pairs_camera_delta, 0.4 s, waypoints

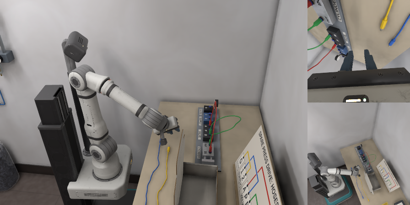R 99 135 1367, 47 31 83, -86 37 35, 27. Base. Camera 965, -5 -84 -54

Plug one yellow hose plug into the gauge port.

position x=-39 y=+47 z=-24 rotation rx=+13.8 ry=-5.8 rz=+18.3 | base forward=-1 left=+0 turn_left=+0.0
